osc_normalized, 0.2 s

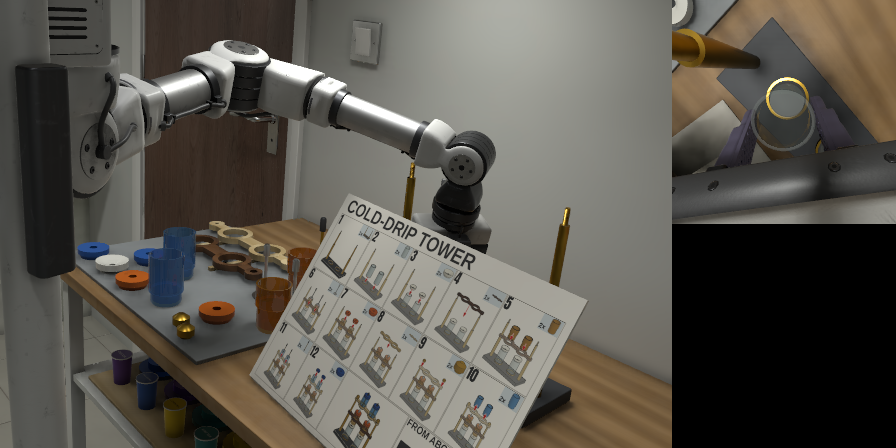R 756 -210 117, 15 18 -97, 77 -64 0, 55. Base. Camera -218 -710 548, 77 56 -30, 60 -79 8

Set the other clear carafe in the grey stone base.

[0.000, 0.000, -0.041, 0.000, 0.000, 0.000, 0.14, 0.000, 0.000, 0.000]
